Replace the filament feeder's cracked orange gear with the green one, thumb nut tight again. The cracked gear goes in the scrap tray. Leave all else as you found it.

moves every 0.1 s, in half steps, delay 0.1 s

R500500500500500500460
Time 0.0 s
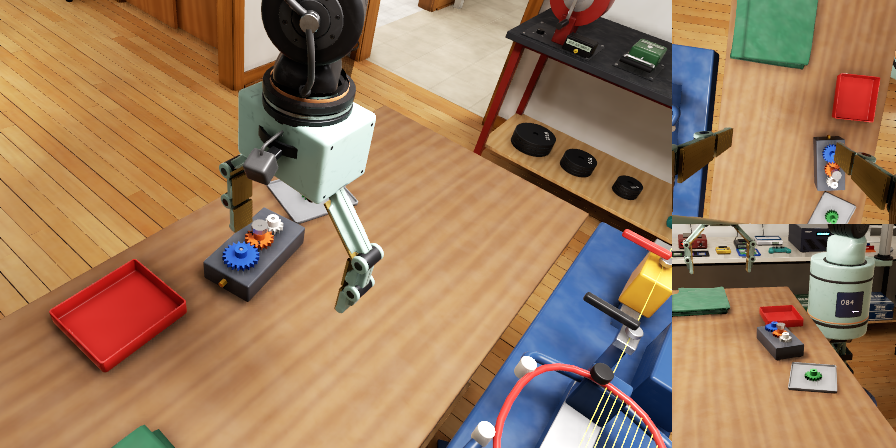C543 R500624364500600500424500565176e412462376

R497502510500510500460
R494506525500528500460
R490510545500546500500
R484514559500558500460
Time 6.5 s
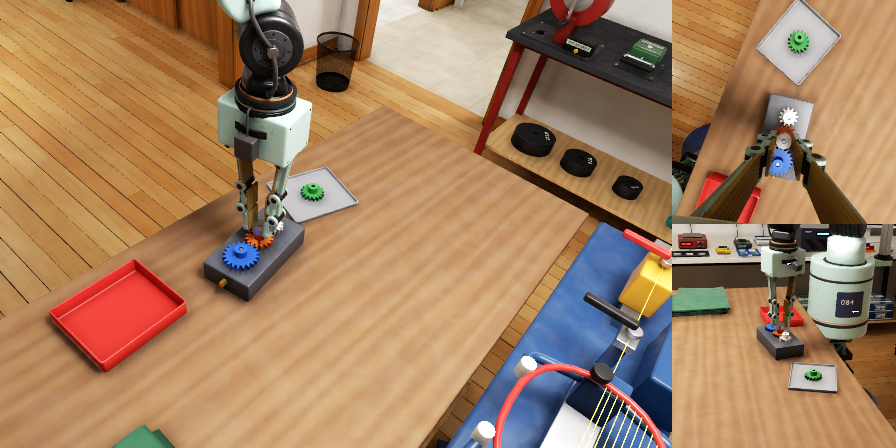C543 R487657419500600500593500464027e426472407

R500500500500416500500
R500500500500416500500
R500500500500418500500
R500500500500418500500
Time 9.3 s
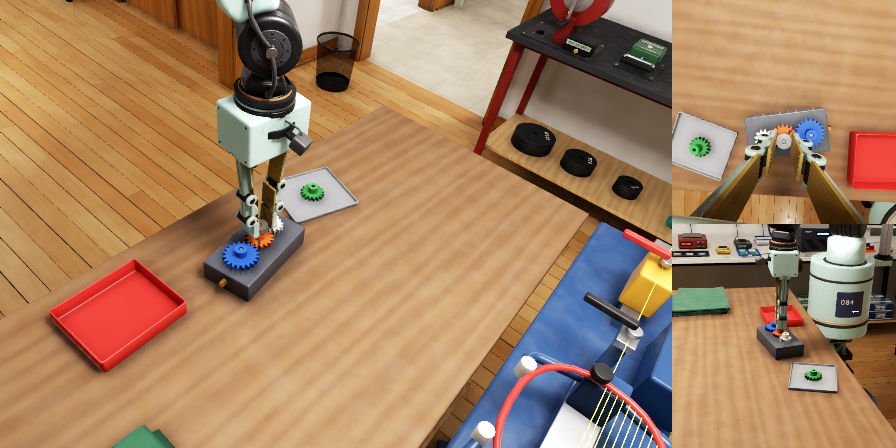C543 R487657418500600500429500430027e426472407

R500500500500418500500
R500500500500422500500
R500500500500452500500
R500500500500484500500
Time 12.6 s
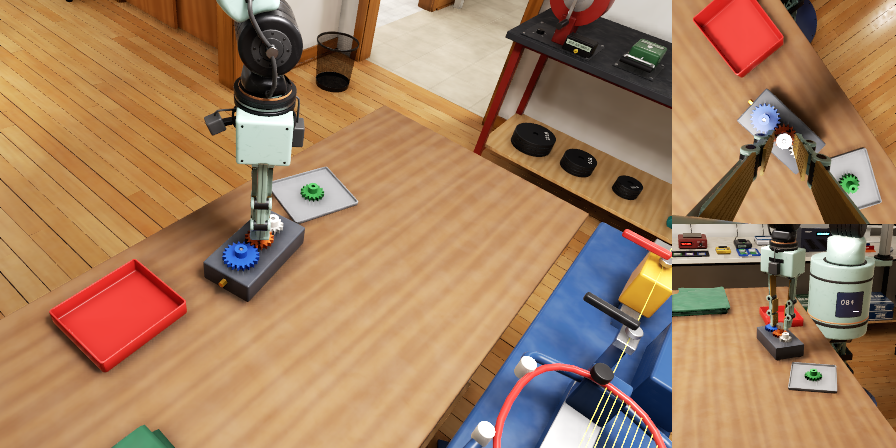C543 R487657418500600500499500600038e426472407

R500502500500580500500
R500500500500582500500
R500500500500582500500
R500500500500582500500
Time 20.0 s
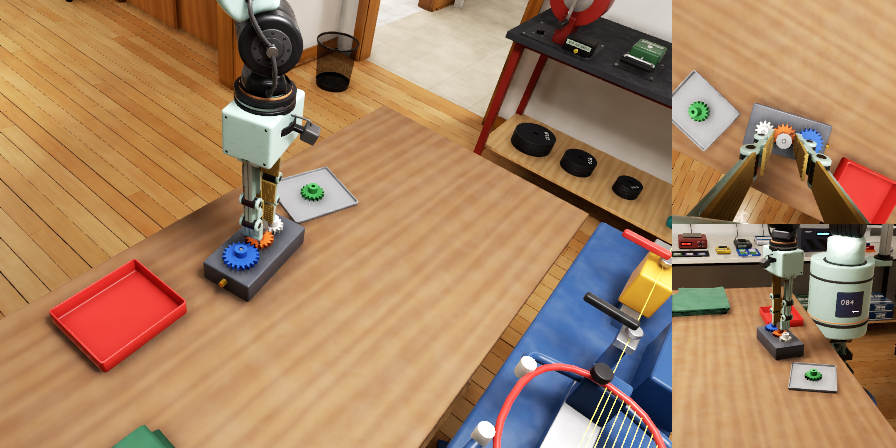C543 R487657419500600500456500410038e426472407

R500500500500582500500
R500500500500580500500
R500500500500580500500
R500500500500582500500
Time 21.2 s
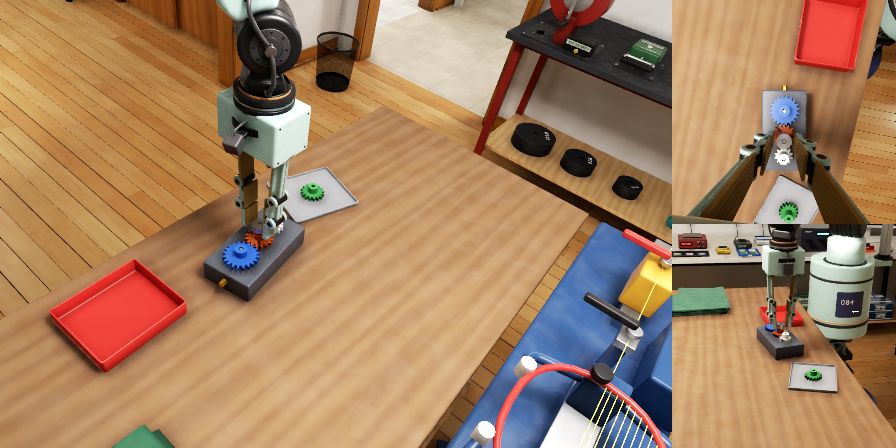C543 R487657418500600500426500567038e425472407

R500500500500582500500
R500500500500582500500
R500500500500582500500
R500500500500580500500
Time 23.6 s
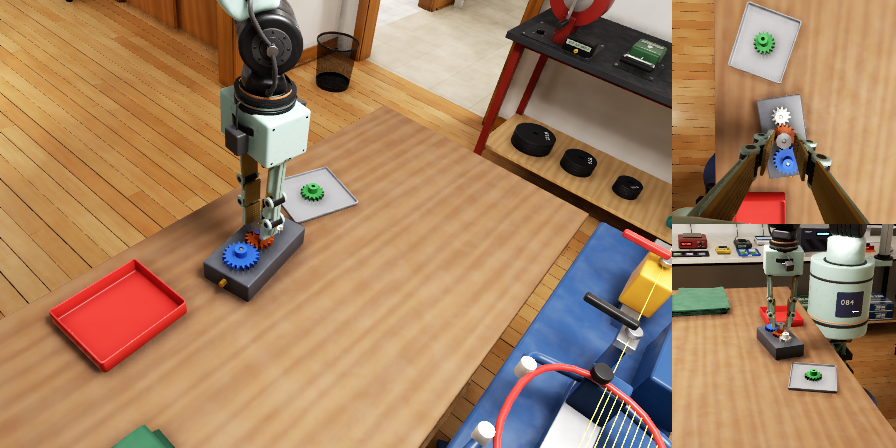C543 R487657418500600500568500427038e426472407

hold
hold
hold
hold
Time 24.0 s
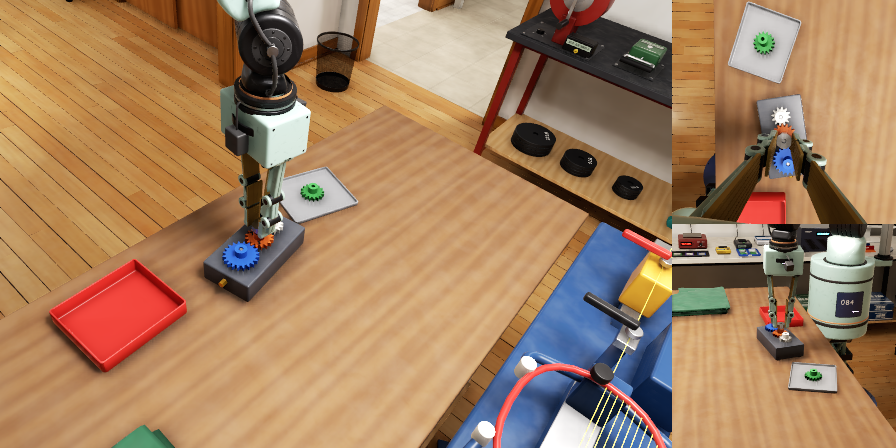C543 R487657418500600500568500427027e425472407

R500500500500484500500
R500500500500452500500
R500500500500428500500
R500500500500418500500
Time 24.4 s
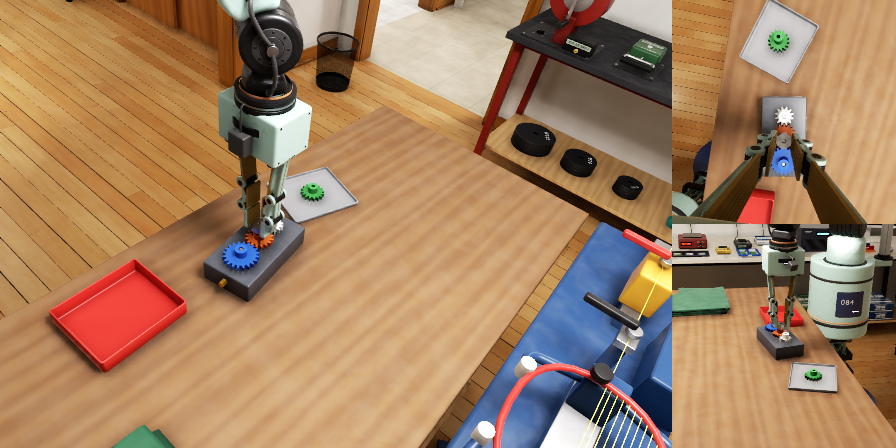C543 R487657418500600500583500445027e425472407

R500500500500418500500
R500500500500418500500
R500500500500418500500
R500500500500420500500
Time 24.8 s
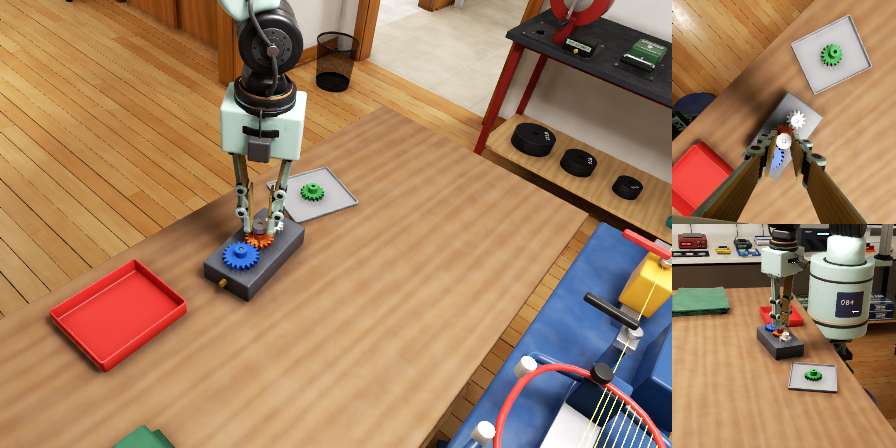C543 R487657418500600500600500503027e425472407

R500500500500418500500
R500500500500418500500
R500500500500418500500
R500500500500418500500
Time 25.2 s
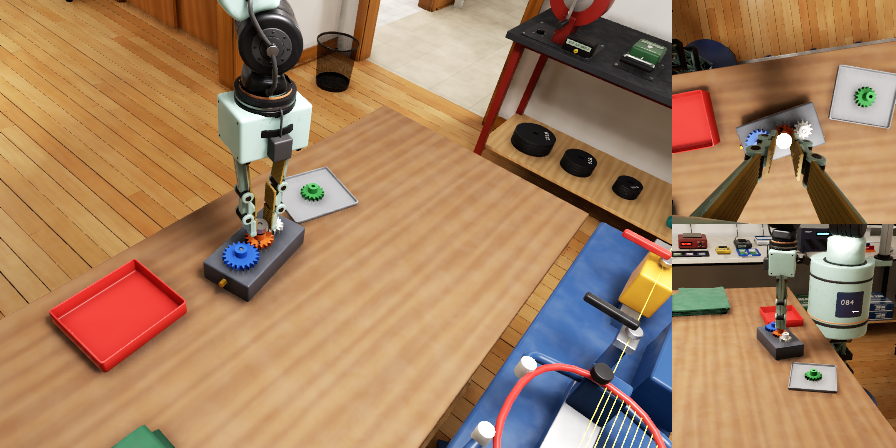C543 R487657418500600500580500560027e425472407

R500500500500418500500
R500500500500420500500
R500500500500420500500
R500500500500418500500
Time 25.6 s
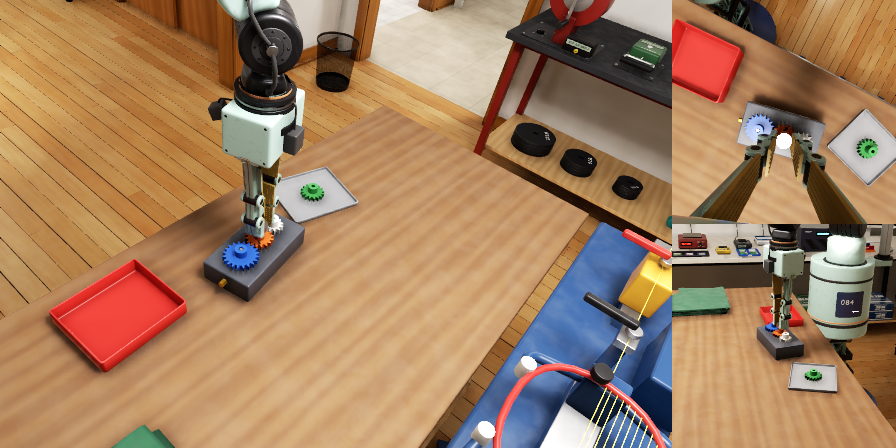C543 R487657418500600500538500593027e425472407

R500500500500418500500
R500500500500418500500
R500500500500418500500
R500500500500418500500
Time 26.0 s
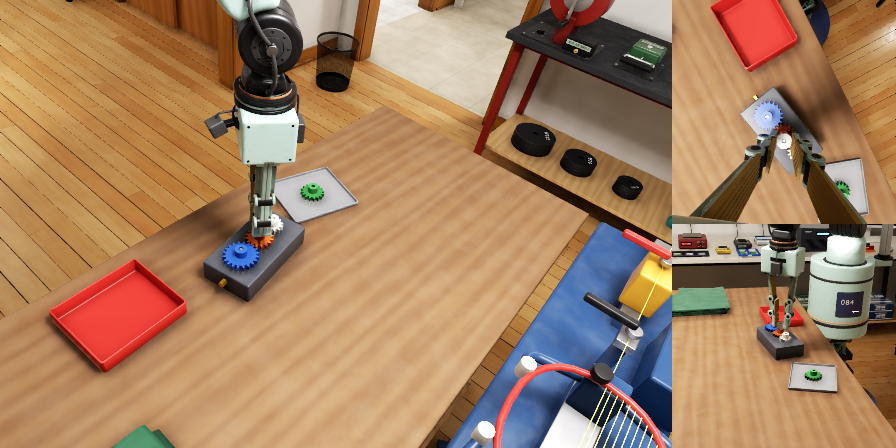C543 R487657419500600500470500595027e425472407

R500500500500418500500
R500500500500418500500
R500500500500420500500
R500500500500420500500
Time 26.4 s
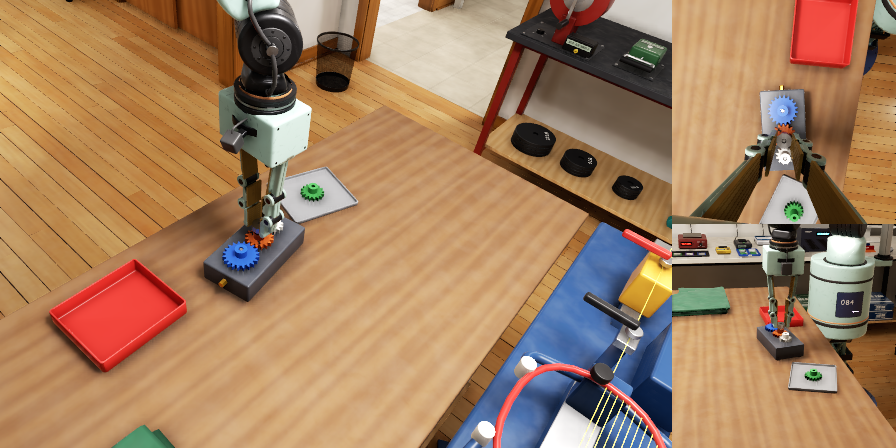C543 R487657419500600500425500566027e425472407

R500500500500418500500
R500500500500418500500
R500500500500418500500
R500500500500418500500
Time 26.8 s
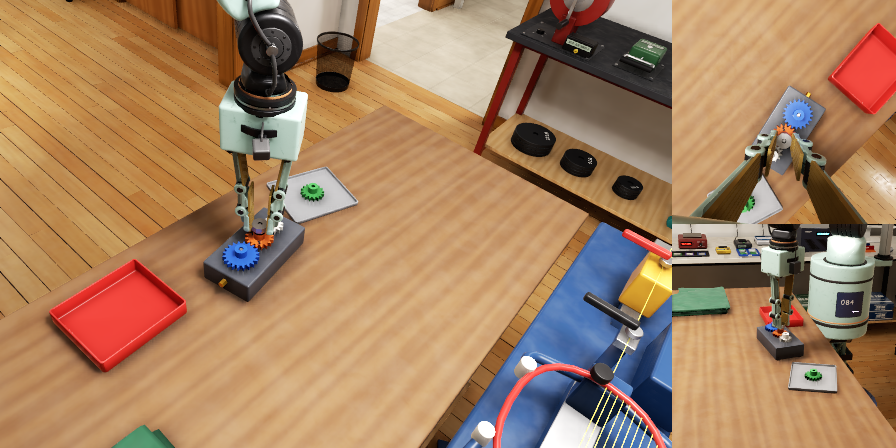C543 R487657419500600500400500504027e425472407

R500500500500418500500
R500500500500418500500
R500500500500418500500
R500500500500420500500
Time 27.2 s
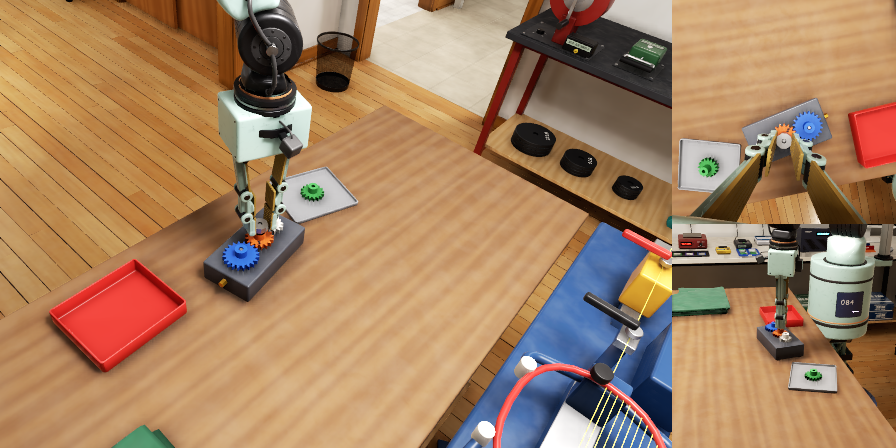C543 R487657419500600500413500451027e425472407

R500500500500420500500
R500500500500418500500
R500500500500418500500
R500500500500420500500
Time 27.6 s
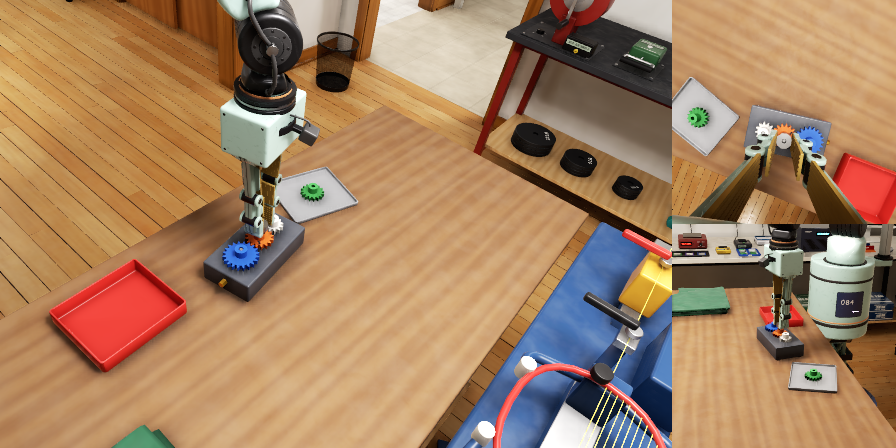C543 R487656419500600500464500407027e425472407

R500500500500442500500
hold
R500500500500496500500
hold
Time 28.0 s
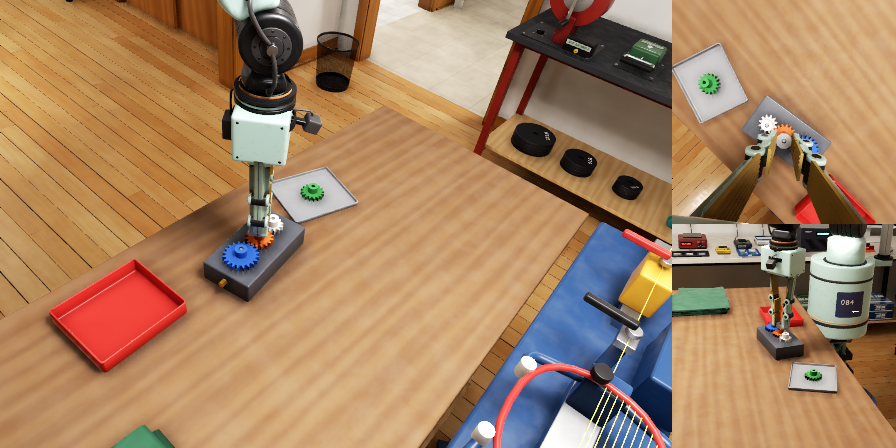C543 R487656419500600500496500400027e425472407

R500500500500500500511
hold
hold
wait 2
R500500500500524500500
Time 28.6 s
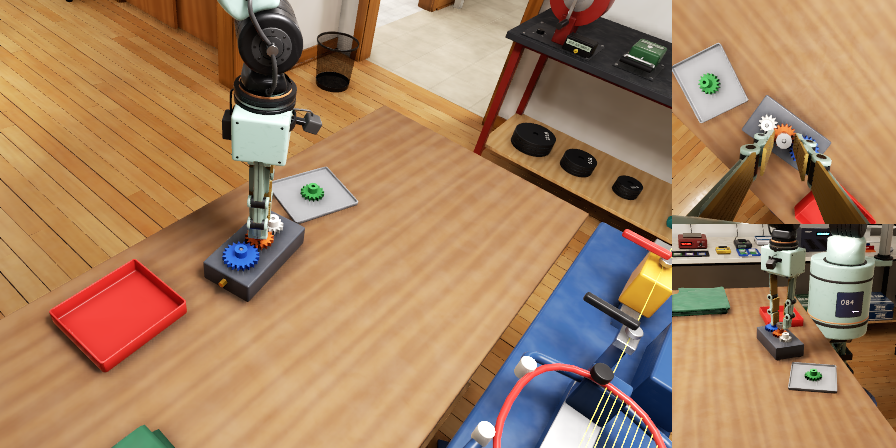C543 R487656419500600500496500400038e425472407

R500500500500558500500
R500500500500578500500
R500500500500582500500
R500500500500582500500
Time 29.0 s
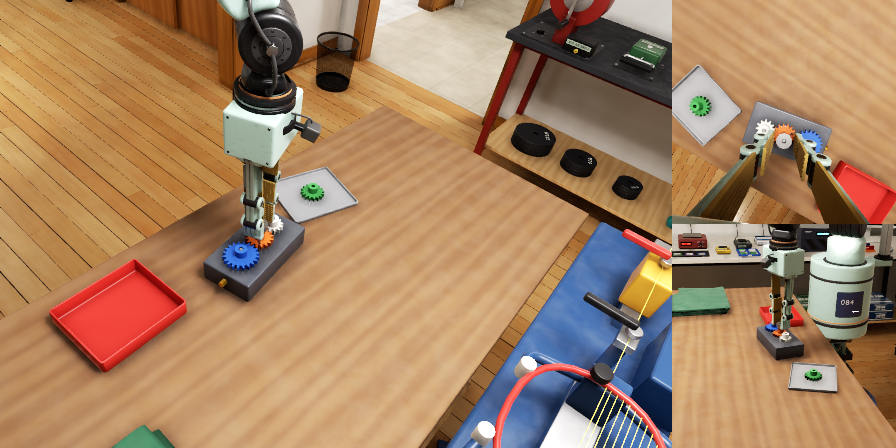C543 R487656419500600500469500405038e425472407

R500500500500582500500
R500500500500582500500
R500500500500582500500
R500500500500580500500
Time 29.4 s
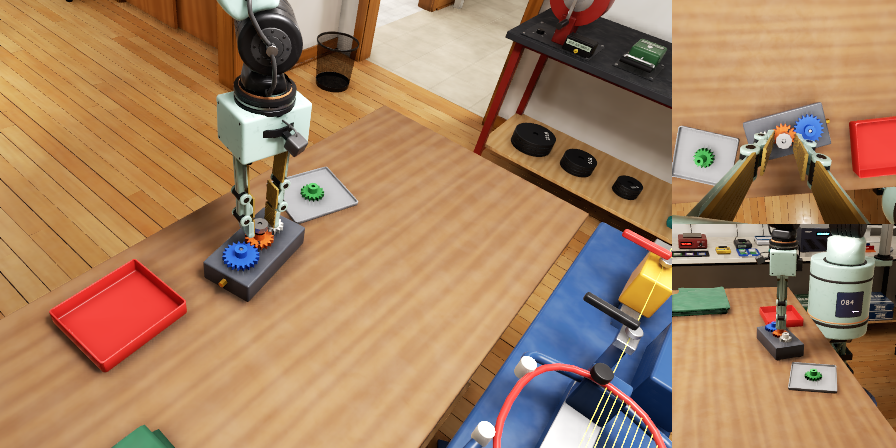C543 R487656419500600500415500447038e425472407

R500500500500580500500
R500500500500582500500
R500500500500582500500
R500500500500582500500
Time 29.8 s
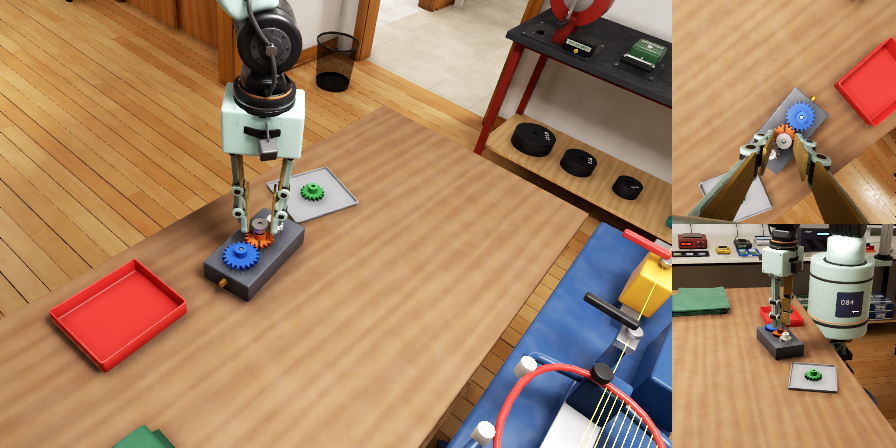C543 R487656418500600500400500506038e425472407

R500500500500582500500
R500500500500580500500
R500500500500580500500
R500500500500582500500
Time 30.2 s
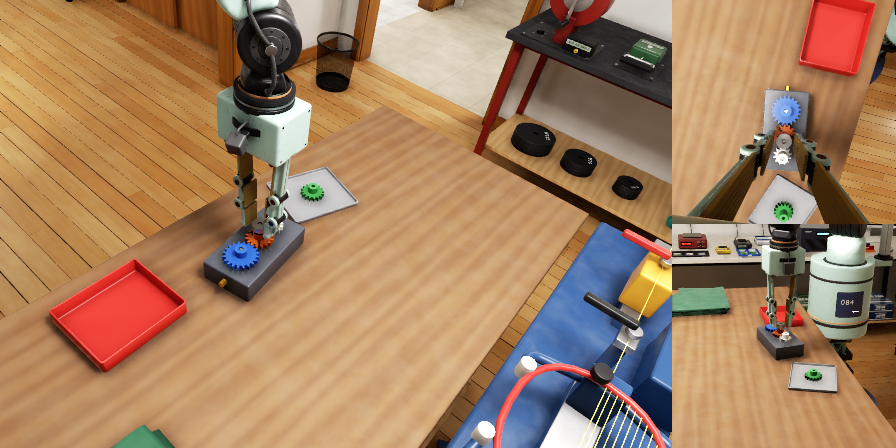C543 R487656418500600500422500562038e425472407

R500500500500582500500
R500500500500582500500
R500500500500582500500
R500500500500582500500
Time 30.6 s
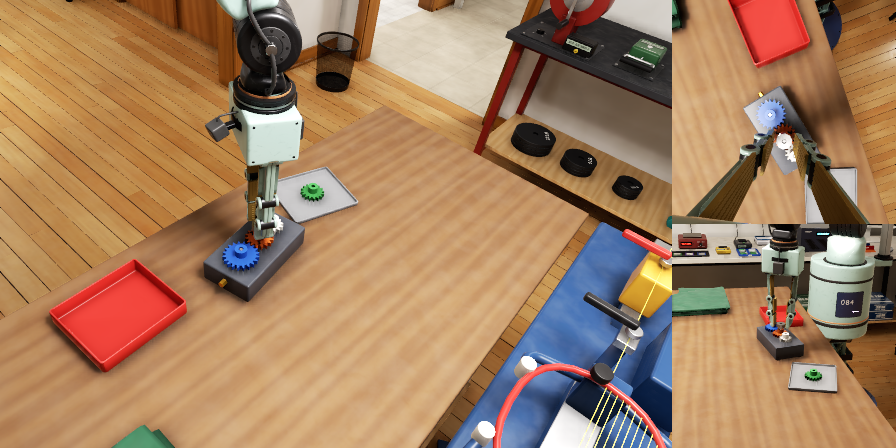C543 R487656418500600500472500596038e425472407

R500500500500580500500
R500500500500580500500
R500500500502582500500
R500500500502582500500
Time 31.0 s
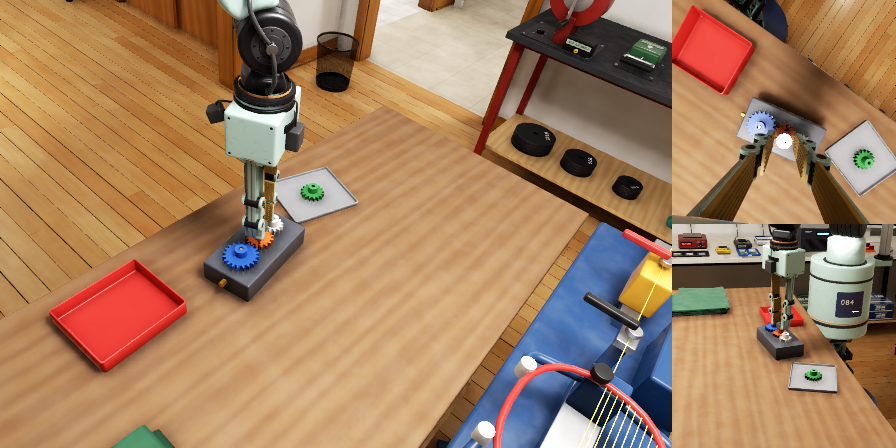C543 R487656418500600500525500597038e425472407

R500500500500582500500
R500500502500582500500
R500502500500582500500
R500500500500580500500
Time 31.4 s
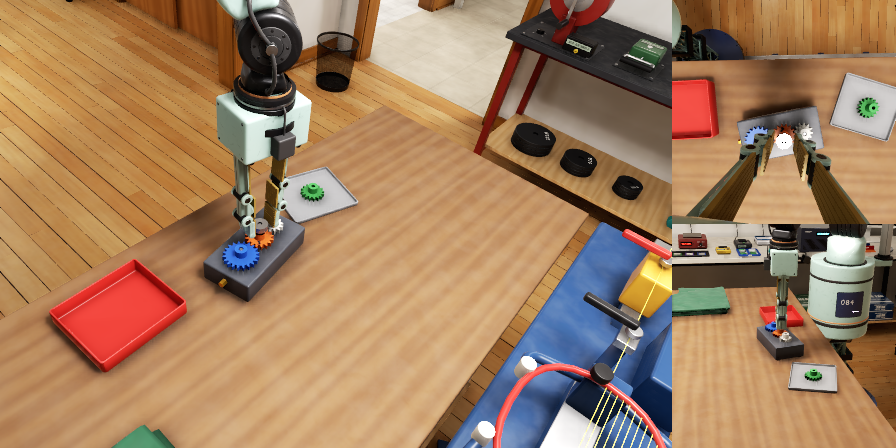C543 R487656419500600500581500558038e425472407

R500500500500580500500
R500500500500582500500
R500500500500582500500
R500500500500582500500
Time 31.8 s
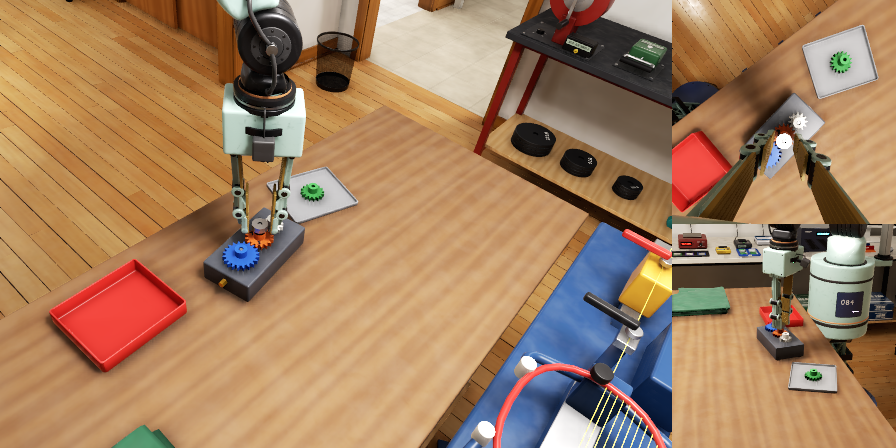C543 R487657418500600500600500501038e425472407

R500500500500580500500
R500500500500580500500
R500500500500576500500
R500500500500548500500
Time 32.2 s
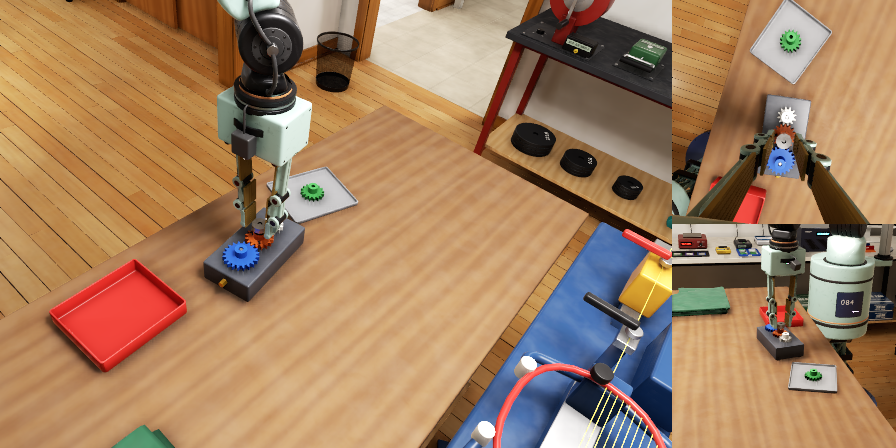C543 R487657418500600500582500443038e425472407

hold
R500500500500502500500
R500500500500500500462
hold
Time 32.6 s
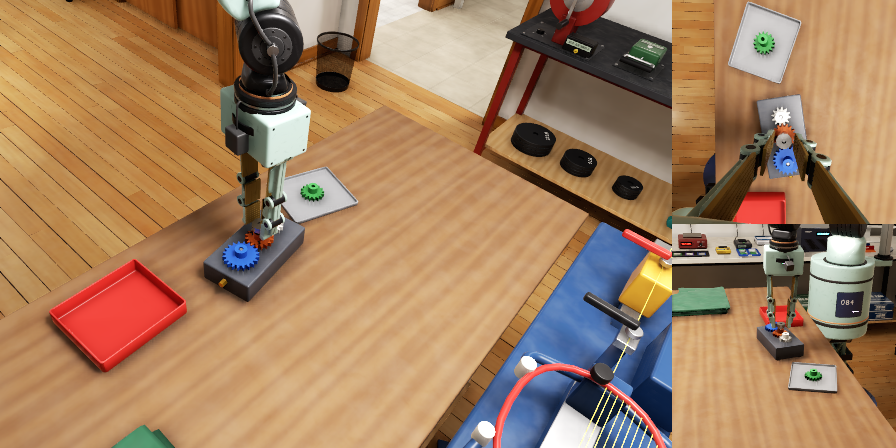C543 R487657418500600500568500427038e425472407

hold
hold
R500500500500494500500
R500500500500466500500
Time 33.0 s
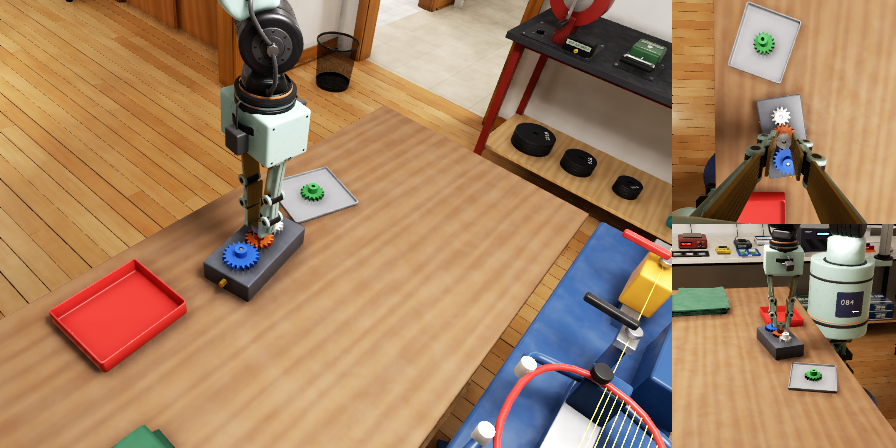C543 R487657418500600500568500427027e425472407

R500500500500434500500
R500500500500420500500
R500500500500418500500
R500500500500418500500
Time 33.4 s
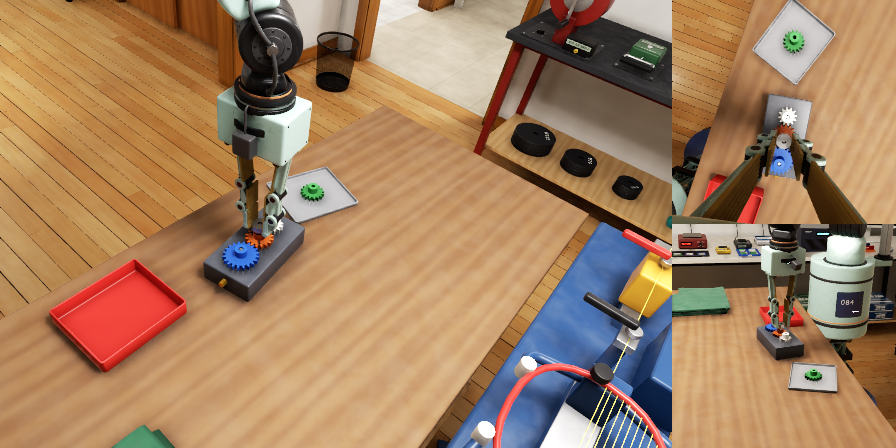C543 R487657418500600500588500453027e425472407

R500500500500418500500
R500500500500418500500
R500500500500418500500
R500500500500420500500
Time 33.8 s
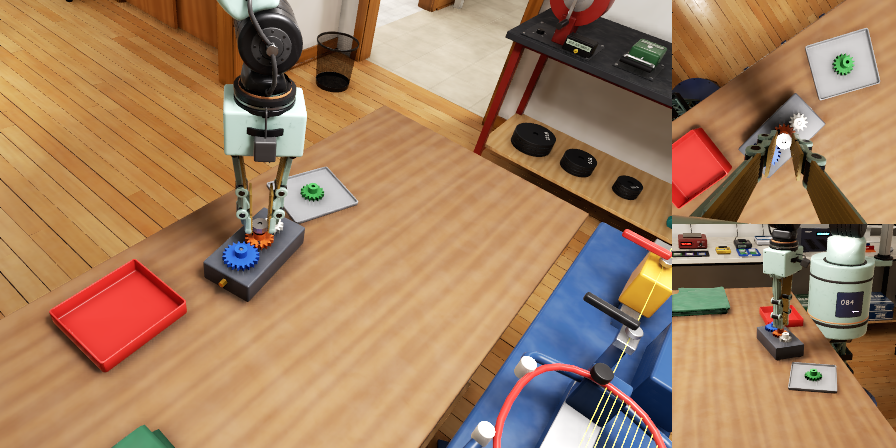C543 R487657418500600500599500512027e425472407

R500500500500420500500
R500500500500418500500
R500500500500418500500
R500500500500418500500
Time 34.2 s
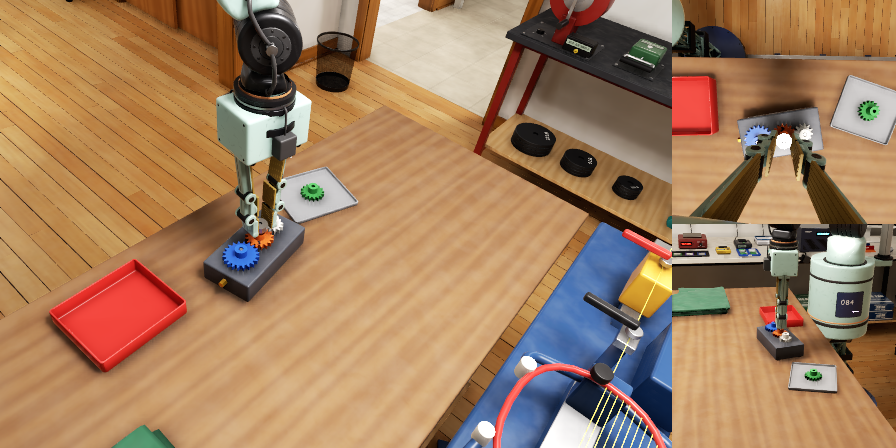C543 R487656418500600500569500573027e425472407

R500500500500418500500
R500500500500418500500
R500500500500418500500
R500500500500418500500
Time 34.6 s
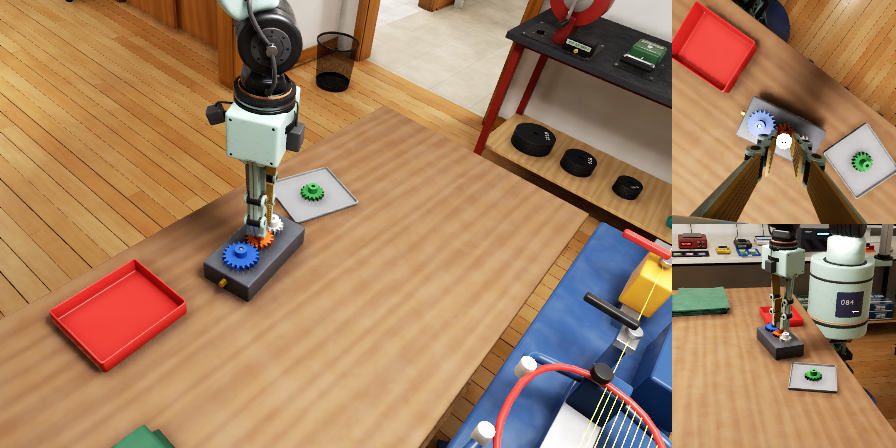C543 R487656418500600500514500599027e425472407

R500500500500420500500
R500500500500418500500
R500500500500418500500
R500500500500418500500
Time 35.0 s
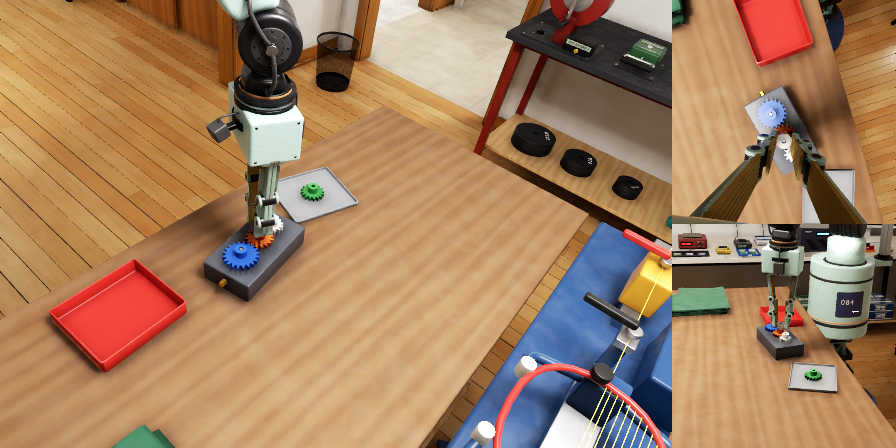C543 R487656419500600500454500589027e425472407

R500500500500418500500
R500500500500418500500
R500500500500418500500
R500500500500418500500
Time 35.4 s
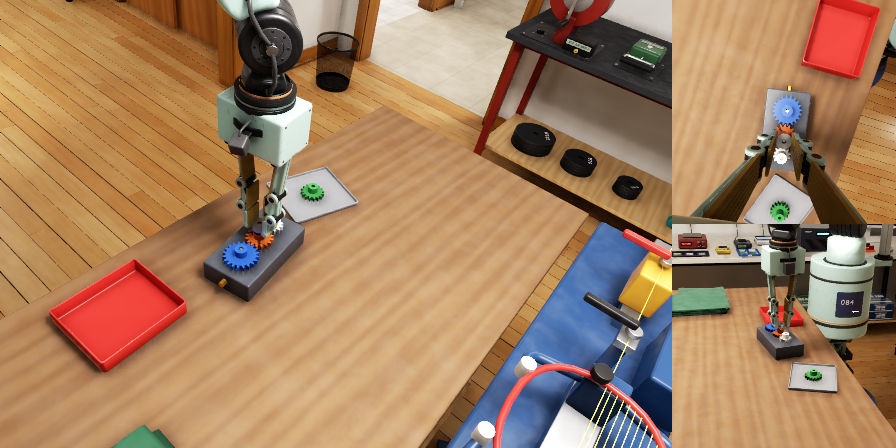C543 R487656419500600500411500546027e425472407

R500500500500420500500
R500500500500420500500
R500500500500418500500
R500500500500418500500
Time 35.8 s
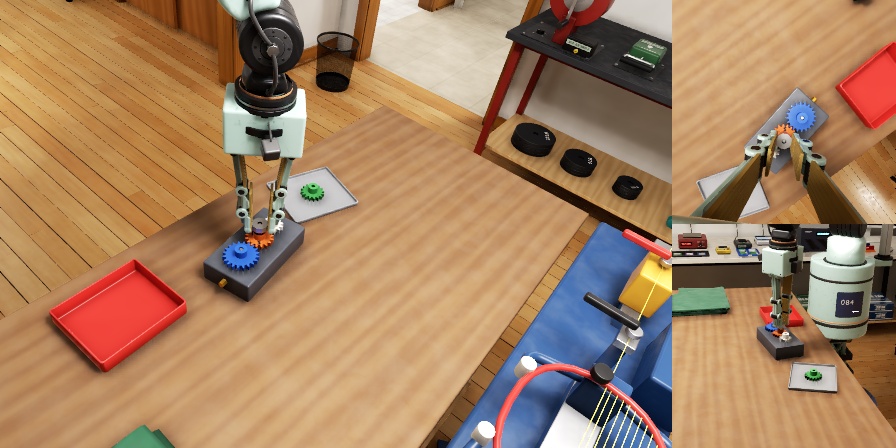C543 R487656419500600500400500494027e425472407

R500500500500418500500
R500500500500418500500
R500500500500418500500
R500500500500420498500
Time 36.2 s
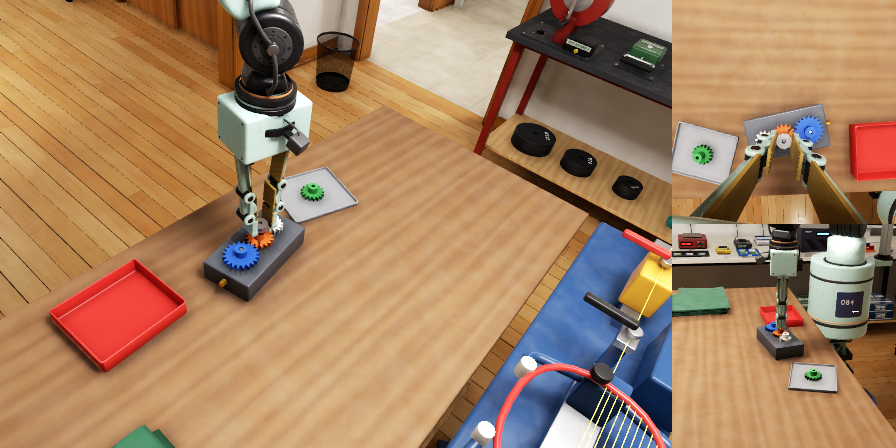C543 R487656419500600500427500431027e425472407

R500500500500418500500
R500500500500418500500
R500500500500432500500
R500500500500462500500
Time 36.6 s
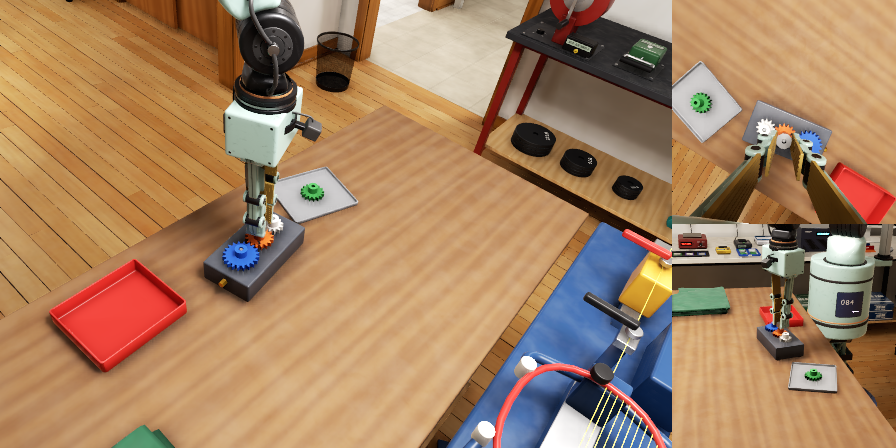C543 R487656419500600500480500402027e425472407

hold
hold
R500500500500500500511
hold
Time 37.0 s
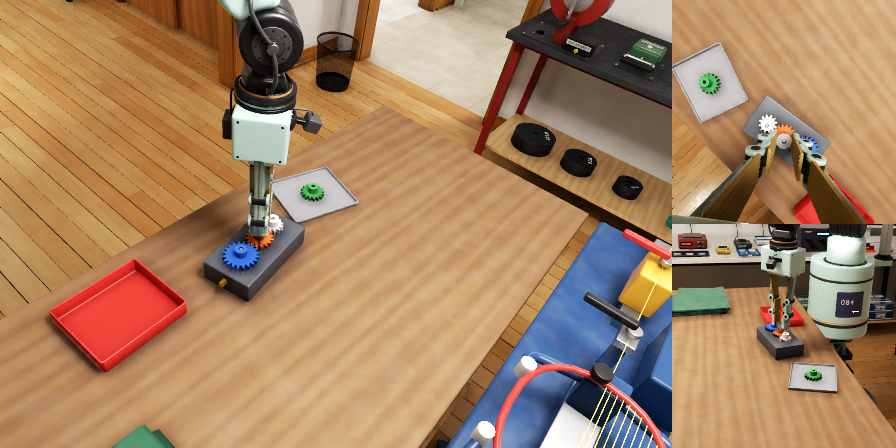C543 R487656419500600500497500400027e425472407

hold
hold
R500500500500504500500
R500500500500528500500
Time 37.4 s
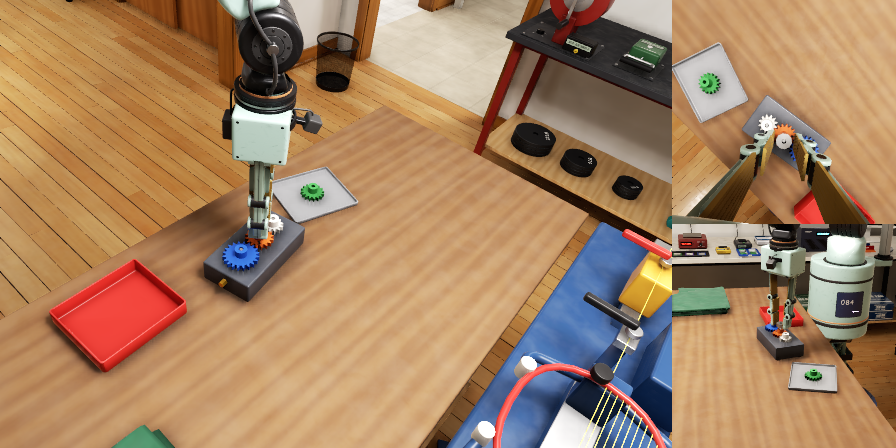C543 R487656419500600500497500400038e425472407

R500500500500558500500
R500500500500576500500
R500500500500580500500
R500500500500580500500
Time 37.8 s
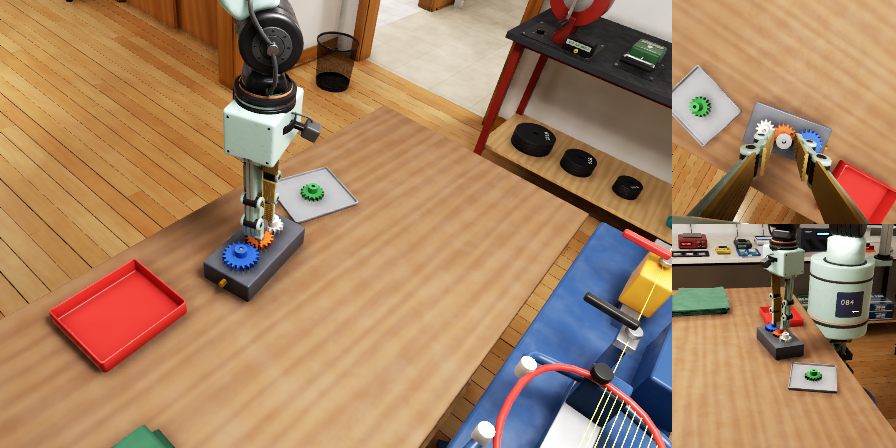C543 R487656419500600500468500405038e425472407

R500500500500580500500
R500500500500580500500
R500500500500580500500
R500500500500580500500
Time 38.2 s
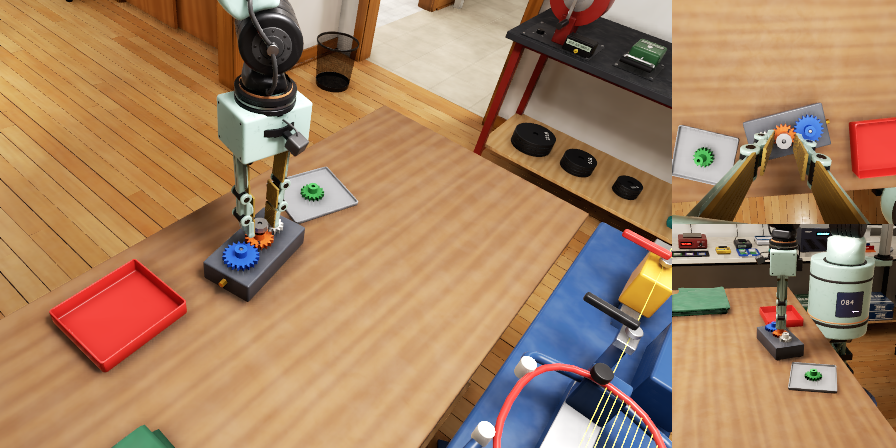C543 R487656419500600500416500446038e425472407

R500500500500580500500
R500500500500580500500
R500500500500580500500
R500500500500580500500
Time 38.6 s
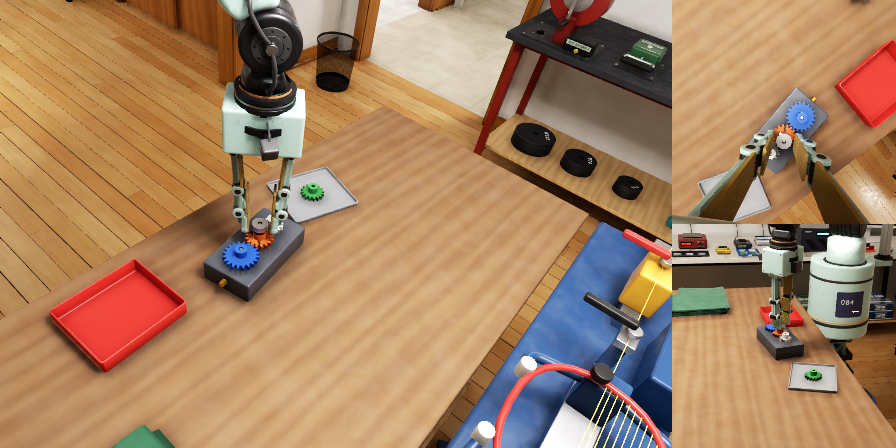C543 R487656418500600500400500504038e425472407

R500500500500580500500
R500500500500580500500
R500500500500580500500
R500500500500580500500
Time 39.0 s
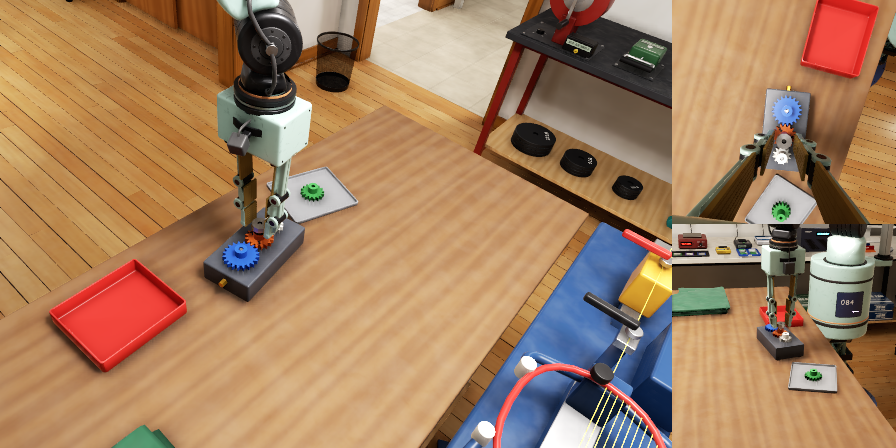C543 R487656418500600500420500560038e425472407

R500500500500580500500
R500500500500580500500
R500500500500580500500
R500500500500580500500
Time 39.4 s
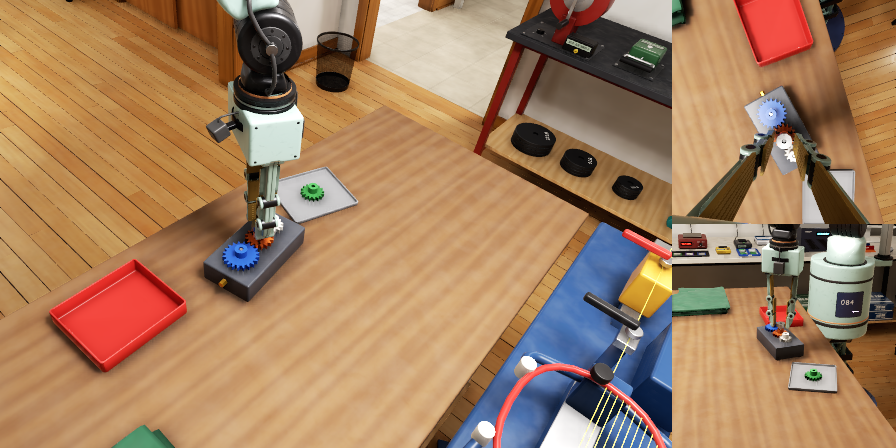C543 R487656418500600500461500592038e425472407

R500500500500580500500
R500500500500580500500
R500500500500580500500
R500500500500580500500
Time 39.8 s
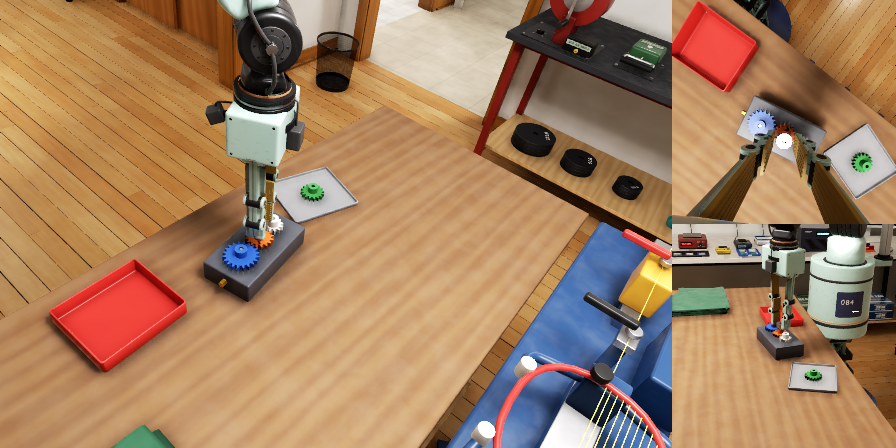C543 R487656418500600500528500596038e425472407

R500500500500576500500
R500500500500552500500
hold
hold
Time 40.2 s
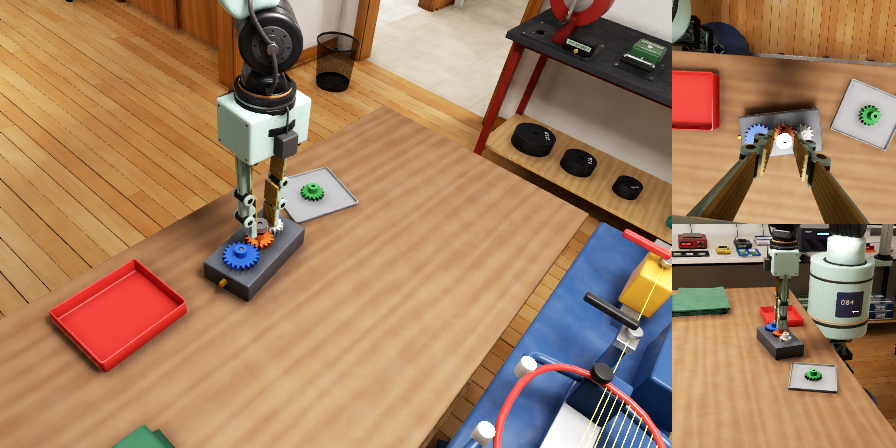C543 R487656418500600500572500569038e425472407

R500500500500500500462
hold
hold
hold
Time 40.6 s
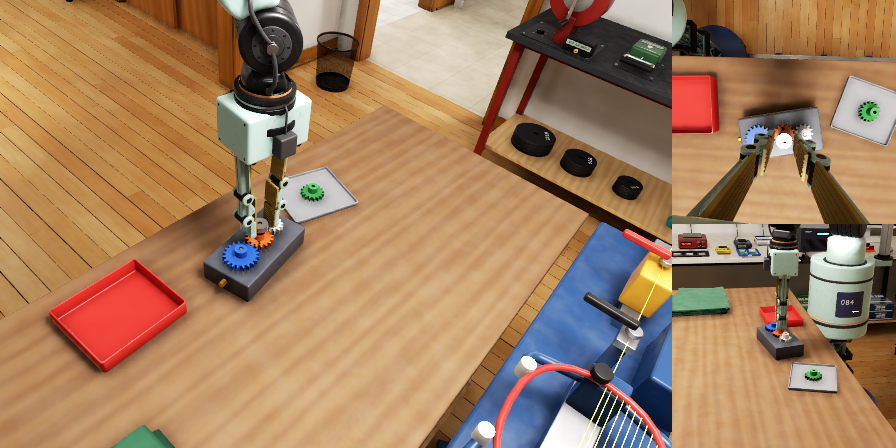C543 R487656418500600500573500568033e425472407

hold
hold
R500500500500498500500
R500500500500474500500
R500500500500444500500
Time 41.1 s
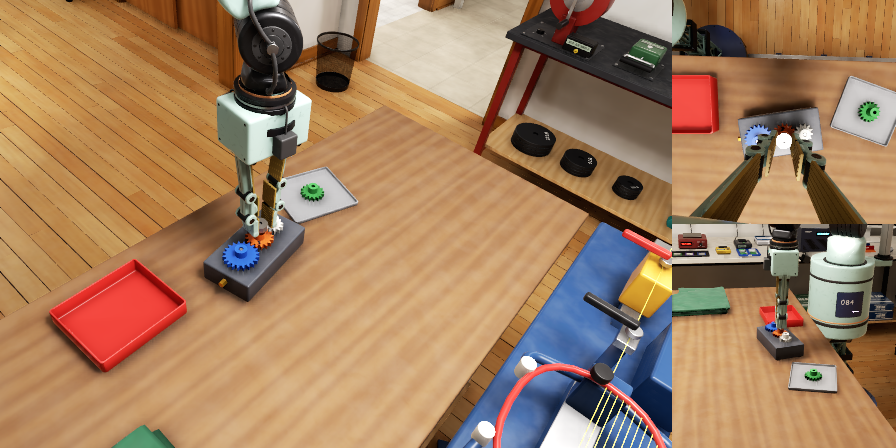C543 R487656418500600500573500568027e425472407

R500500500500428500500
R500500500500424500500
R500500500500424500500
R498500500500424500500
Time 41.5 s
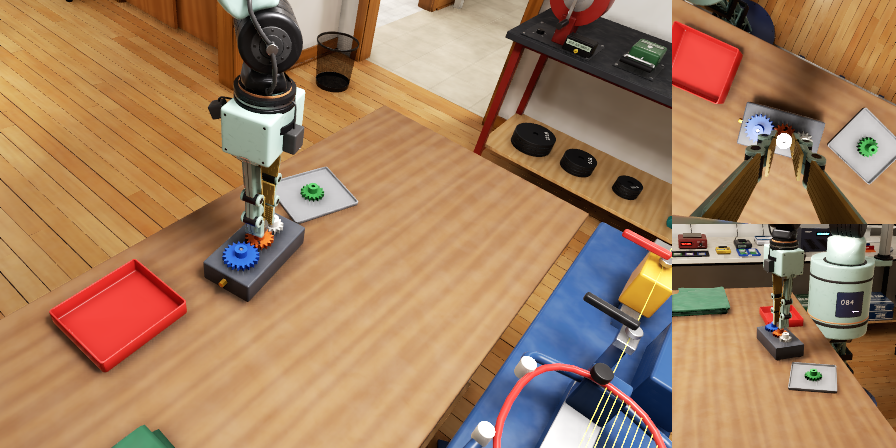C543 R487656418500600500533500595027e425472407

R498500500500424500500
R500500500500426502500
R500500500500426502500
R498500500500424500500
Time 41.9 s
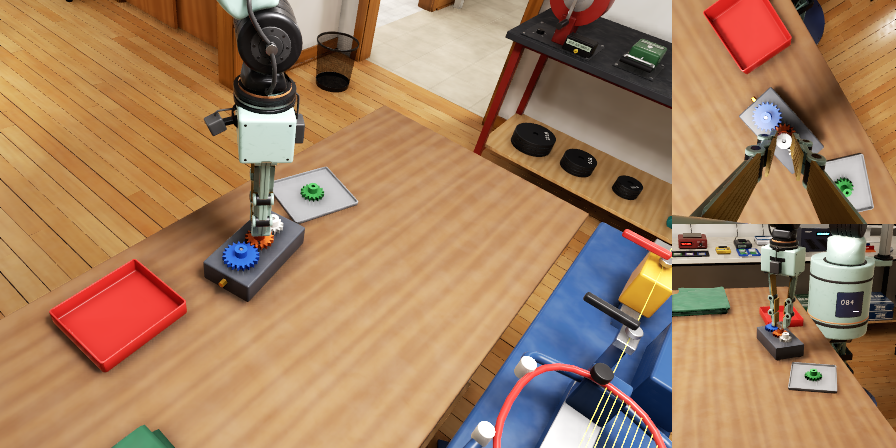C543 R487656419500600500477500597027e425472407

R498500500500424498500
R498500500500424500500
R500500500500424502500
R500500500500424500500
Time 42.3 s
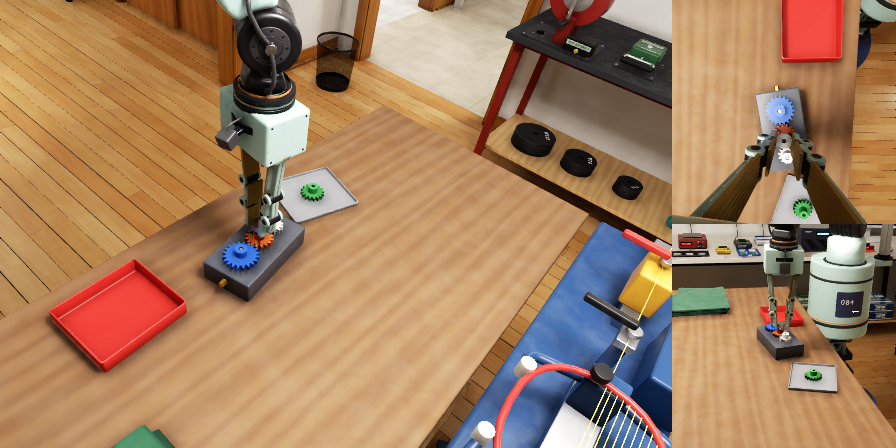C543 R487656419500600500428500569027e425471407

R500500500500426500500
R500500500500424500500
R500498500500422500500
R500498500500422500500
